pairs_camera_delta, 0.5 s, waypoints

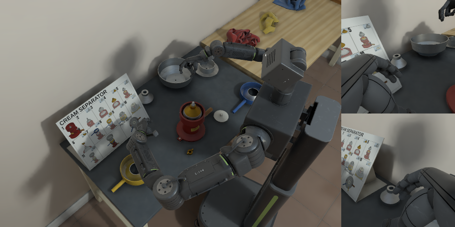R 84 -209 1557, -34 88 34, -92 -39 9, 42, tips 12 12 105, 20 67 105, 5 67 106, -8 34 55, -18 33 50. L -87 70 1419, 48 18 86, 41 82 -40, 56, tips 12 -5 105, 20 -74 105, 6 -74 106, -9 -34 55, -18 -33 50. Base. Camera 2117, 0 -60 -80

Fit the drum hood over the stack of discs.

R: position x=-172 y=+28 z=+61 rotation rx=+1.2 ry=+27.5 rz=+22.6 grip=+4 thumb thumb_x=+0 thumb_y=-2 thumb_z=+0 index index_x=+0 index_y=+3 index_z=+0 middle middle_x=+0 middle_y=+2 middle_z=+0 ring ring_x=+0 ring_y=+0 ring_z=+0 little little_x=+0 little_y=+0 little_z=-1 | L: position x=-1 y=+0 z=+0 grip=-1 thumb thumb_x=+0 thumb_y=-1 thumb_z=+0 index index_x=+0 index_y=+0 index_z=+0 middle middle_x=+0 middle_y=+1 middle_z=+0 ring ring_x=+0 ring_y=+0 ring_z=-1 little little_x=+0 little_y=+0 little_z=+0 | base forward=+0 left=+0 turn_left=+0.0
